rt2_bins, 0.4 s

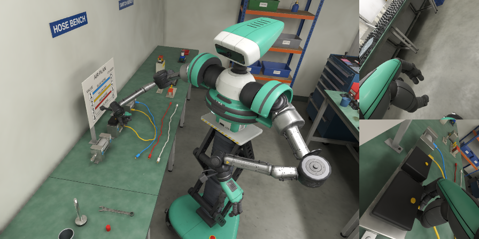R 308 -599 63, -1 4 -100, -77 -64 -2, 3, tips 15 38 123, 23 59 125, 6 53 126, -9 40 63, -21 39 57. L 308 301 173, 0 0 -100, 5 -100 0, 32, tips 15 -23 124, 24 -71 125, 6 -71 125, -10 -40 66, -22 -39 59. Base. Camera 869 597 992, -55 -62 -56, -77 63 6

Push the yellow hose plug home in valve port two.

0 134 124 129 128 128 128 255 128 129 127 127 126 127 128 127 127 128 128 125 128 129 125 128 128 128 128 128 128 169 128 128 128 128 128 128 128 128 128 128 128 128 128 128 128 128 128 128
